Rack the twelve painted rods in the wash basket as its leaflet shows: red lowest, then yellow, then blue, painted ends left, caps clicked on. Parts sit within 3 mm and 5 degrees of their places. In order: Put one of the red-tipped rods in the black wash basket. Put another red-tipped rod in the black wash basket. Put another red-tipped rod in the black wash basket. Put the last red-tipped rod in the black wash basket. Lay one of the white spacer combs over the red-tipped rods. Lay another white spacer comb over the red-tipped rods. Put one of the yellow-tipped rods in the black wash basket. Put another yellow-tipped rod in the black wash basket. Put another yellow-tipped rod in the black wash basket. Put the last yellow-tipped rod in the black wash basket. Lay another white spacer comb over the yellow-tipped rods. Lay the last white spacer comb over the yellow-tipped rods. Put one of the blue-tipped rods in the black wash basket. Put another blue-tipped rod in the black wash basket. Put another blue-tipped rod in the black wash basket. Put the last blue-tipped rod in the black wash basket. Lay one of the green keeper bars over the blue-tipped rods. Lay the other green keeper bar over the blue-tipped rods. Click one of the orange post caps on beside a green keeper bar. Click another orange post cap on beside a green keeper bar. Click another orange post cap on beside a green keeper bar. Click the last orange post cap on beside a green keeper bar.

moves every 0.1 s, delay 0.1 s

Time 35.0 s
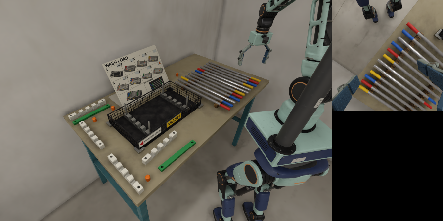C541 R625624496500600499401500483138e627511420

hold
B501500504
B504500513
B508500527
B511500540
B514501552
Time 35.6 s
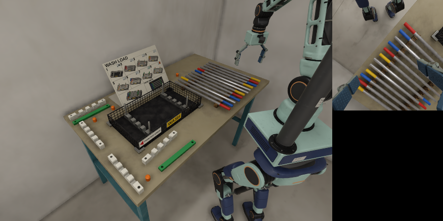C541 R618624497500600499402500478138e625511421

B517501561
B520501569
B521501572
B521502574
B521502575
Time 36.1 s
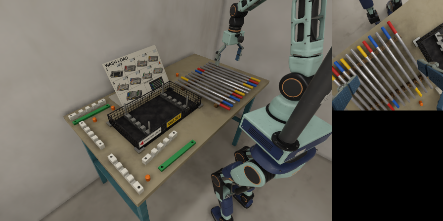C541 R587624500500600499411500455138e613511427

B520502572
B518501566
B516501559
B514501549
B511500537
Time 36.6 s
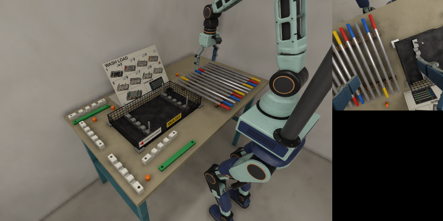C541 R556624493501600499425500434138e598511430

B507500524
B503500511
hold
hold
hold
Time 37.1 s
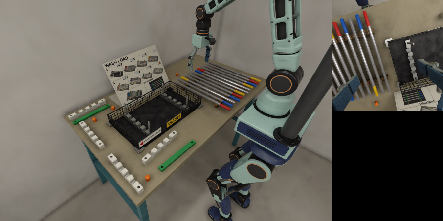C541 R548624491501600499429500430138e593511430

hold
R506500506500500500460
R514500514500500500460
R524500526500500500460
R533500535500500500460
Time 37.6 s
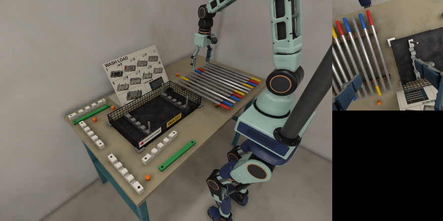C541 R552624495500600499429500430123e594511431

R538500540500500500460
R539500540500500500460
R539500540501500500460
R539500540501499500460
R538501540501499500469
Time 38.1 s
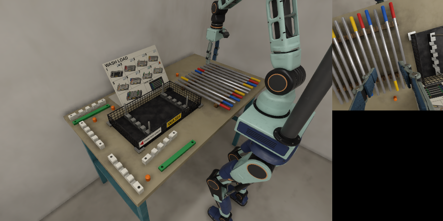C541 R572624517500600499429499429051e596514441

R538503541
R539504541
R540505541
R538508539
R537510539
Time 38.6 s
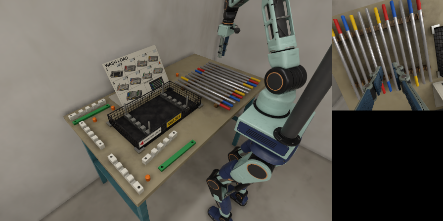C541 R593626539500600499430499429027e600522457

R537513539
R538517539501500499500
R536522538
R533526535
R530533532501499500500
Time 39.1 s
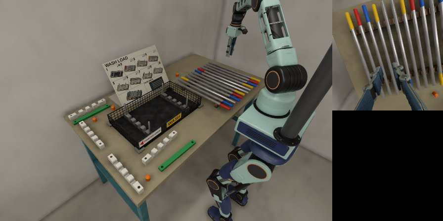C541 R613635560500600499430499429027e607537475

R526540527
R520546521
R513547515
R505537508
R501524503
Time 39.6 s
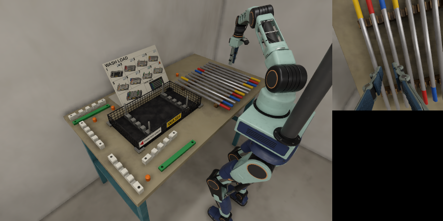C541 R624658571500600498430499428027e615559489

R500512501
hold
hold
hold
R501508500
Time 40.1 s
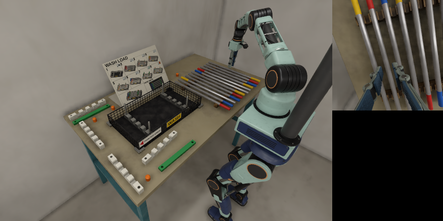C541 R624662572500600500430500428027e615562490

R503516500
R504524500500501500500
R504527501
R502525500
R501520500
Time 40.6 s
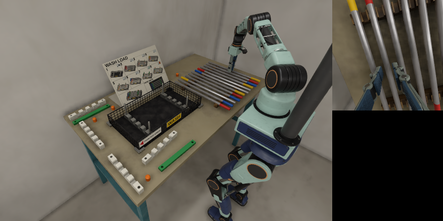C541 R626673572500600499430500429027e616567492

R500514500
R500509501
hold
R500501500
R500500500500500500472
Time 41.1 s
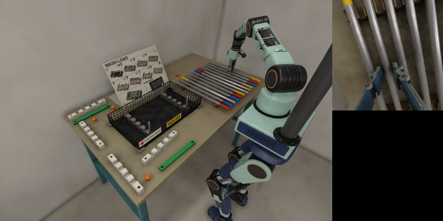C541 R626678572500600500430500429027e616571493

R500500500
hold
hold
hold
hold
